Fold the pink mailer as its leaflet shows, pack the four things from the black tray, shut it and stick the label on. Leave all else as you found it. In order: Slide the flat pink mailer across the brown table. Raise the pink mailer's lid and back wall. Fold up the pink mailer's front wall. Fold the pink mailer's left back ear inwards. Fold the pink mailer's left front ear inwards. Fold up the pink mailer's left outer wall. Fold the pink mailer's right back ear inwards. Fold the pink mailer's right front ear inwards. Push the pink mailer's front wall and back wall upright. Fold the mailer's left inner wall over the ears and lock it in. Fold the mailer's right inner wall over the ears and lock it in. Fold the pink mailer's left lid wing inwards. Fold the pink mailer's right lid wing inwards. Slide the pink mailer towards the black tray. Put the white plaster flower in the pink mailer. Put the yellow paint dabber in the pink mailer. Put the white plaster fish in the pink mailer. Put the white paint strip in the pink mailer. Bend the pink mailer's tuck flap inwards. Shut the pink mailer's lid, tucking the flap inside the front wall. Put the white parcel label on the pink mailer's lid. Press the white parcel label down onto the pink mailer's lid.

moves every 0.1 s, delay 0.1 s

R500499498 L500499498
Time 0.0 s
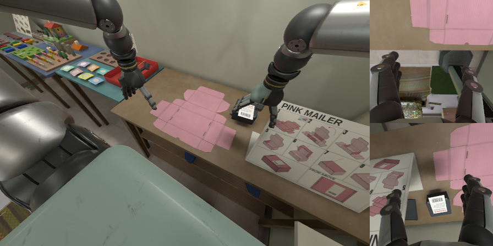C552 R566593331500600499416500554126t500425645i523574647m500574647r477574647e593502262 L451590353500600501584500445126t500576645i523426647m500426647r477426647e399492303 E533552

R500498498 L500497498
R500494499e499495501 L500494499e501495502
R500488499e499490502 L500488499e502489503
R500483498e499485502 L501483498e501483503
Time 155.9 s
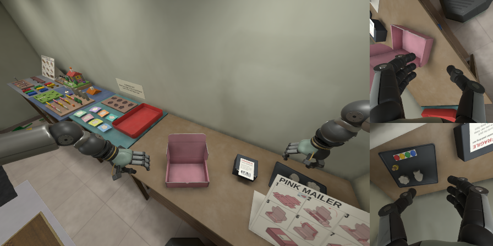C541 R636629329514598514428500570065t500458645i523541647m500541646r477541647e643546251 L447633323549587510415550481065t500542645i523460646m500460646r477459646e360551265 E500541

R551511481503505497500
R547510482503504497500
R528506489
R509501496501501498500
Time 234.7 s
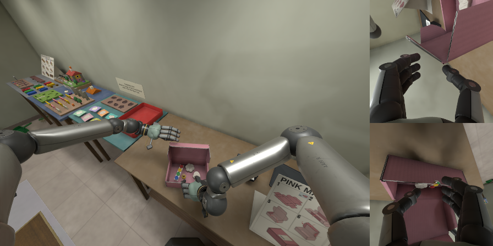C541 R508658312474580554407494464043t500468645i523530646m500530646r477530647e589573311 L486623361594534498469587540046t500533645i523469646m500469646r477469646e383564296 E500541

R499506496 L506499498497503500500
R500505498
R500504498
R500504498
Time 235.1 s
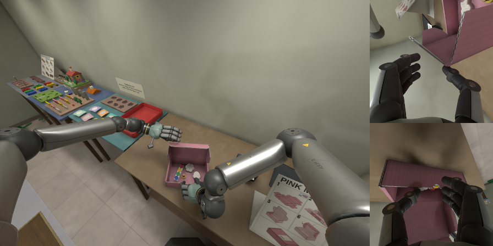C541 R507661311475580554406494466043t500468645i523530646m500530646r477530647e588576311 L488623360594534493470588537046t500533645i523469646m500469646r477469646e386564298 E500541

hold
L501500499
Rt500499501
hold
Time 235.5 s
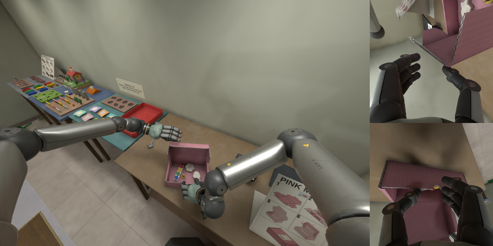C541 R507661312475580555406494466042t500469644i523530646m500530646r477530647e588576311 L488623361594534493470588537046t500533645i523469646m500469646r477469646e386564299 E500541

hold
R499503497t500498501
R499505497t500497502
R499507497
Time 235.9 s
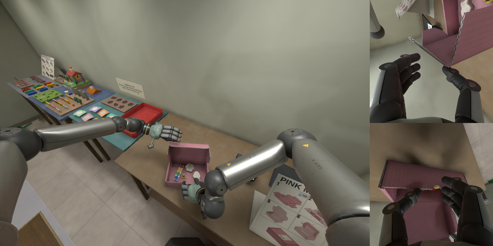C541 R507661312475579555406495466042t500470644i523530646m500530646r477530647e588576311 L488623361594534493470588537046t500533645i523469646m500469646r477469646e386564299 E500541

R499508497
Rt500496502
Rt500495502
Rt500494502
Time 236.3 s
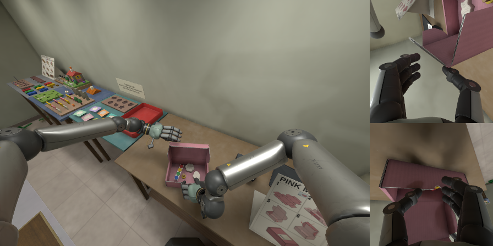C541 R508662313476579556406496466040t500471644i523530646m500530646r477530647e588577312 L488623361594534493470588537046t500533645i523469646m500469646r477469646e386564299 E500541

Rt500493503
hold
R498506495t500492503
Rt500491503
R498505495
Rt500491503
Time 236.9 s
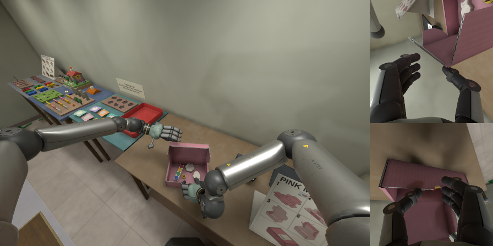C541 R508661313476579556406496466041t500471644i523530646m500530646r477530647e588577311 L488623361594534493471588537046t500533645i523469646m500469646r477469646e386564299 E500541

Rt500490503
hold
L501500498
R499506496t500490502 L500503492502501500500
L498506486503502500500
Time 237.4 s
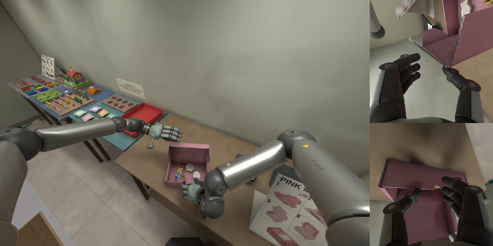C541 R507661313475579556406495465042t500469645i523530646m500530646r477530647e588577311 L488623360594534493471588537046t500533645i523469646m500469646r477469646e386564299 E500541

L497507483504502500500
Rt500490502 L498507483505501500500
L498508483506502500500i500501500
Rt500490502 L498509483508503500500
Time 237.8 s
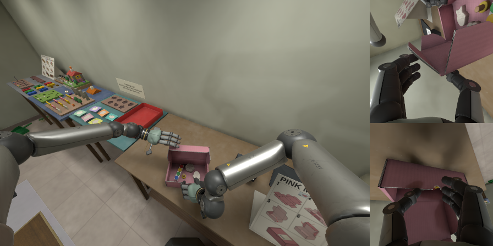C541 R507661313475579556406495465043t500469645i523530646m500530646r477530647e588577312 L487627353594535493471585544046t500533645i523467646m500469646r477469646e382564296 E500541

L500511484513505500500i500503500
L501512485516507500500
L502514485519508500500i500505499
L502515485520508500500
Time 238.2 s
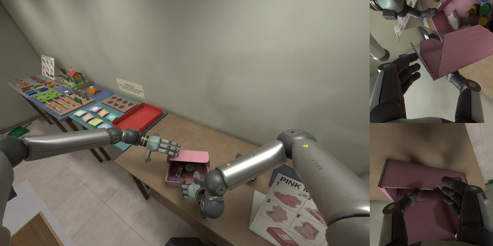C541 R507661313475579556406495465043t500469645i523530646m500530646r477530647e588577312 L487631346593536493476574562046t500532645i523465647m500469646r477469646e380565294 E500541

L502515485520508501500i500507499
L502515486521508501500e502495503
Rt500491501 L502515487521509501500i500508499e503496504
L502516487520509501500i500509499
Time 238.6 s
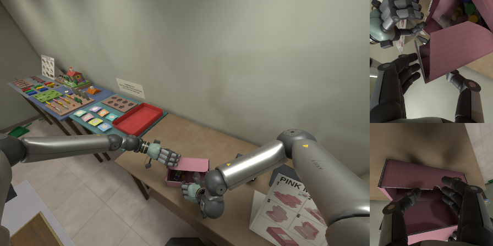C541 R507661313475579556406495465043t500468645i523530646m500530646r477530647e588577312 L487638340592539493485552584047t500532645i523465647m500468646r477469646e380564294 E500541

L502516489519508501500i500510499
Rt500492502 L503516491518507502500m500502501
L503516494517507503500i500511498
L503515496515506503500e504504503
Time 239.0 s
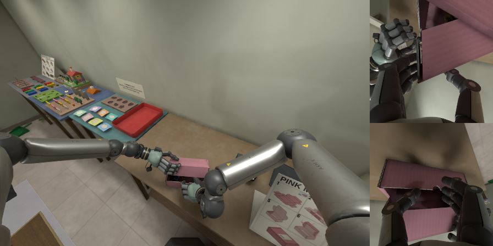C541 R507661313475579556406495465044t500468644i523530646m500530646r477530647e588576312 L488645334590543493496524597049t500532645i523466647m500466647r477469646e381563295 E500541

L503510500510504502500i500511498m500504500e502505501
Rt500493502 Li500511498m500505499e501504500
L501501503m500505499
hold
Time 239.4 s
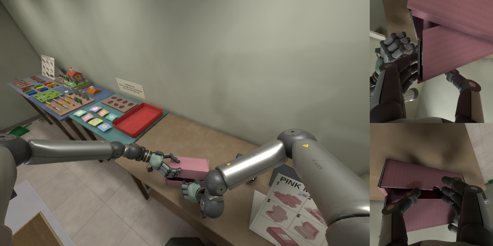C541 R507661313475579556406495465043t500468644i523530646m500530646r477530647e588576312 L489648333589545493500516599047t500533645i523469647m500468647r477469646e381565295 E500541

hold
Rt500494502 L502505501507504502500m500504500
L504509499512508504500
L505511497513509504500
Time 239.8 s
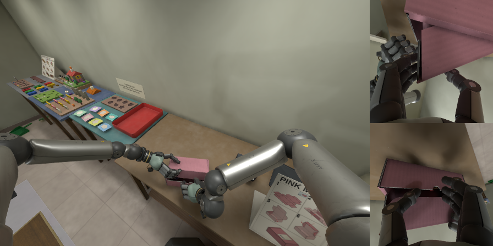C541 R507662313475579556406496465043t500468644i523530646m500530646r477530647e588576312 L489650333587548492506507600047t500533645i523469647m500469647r477469646e383564296 E500541

L504511496512507504500e504503503
L503510495509504505500e502504501
L503508494506503506500
L503505495i500507499
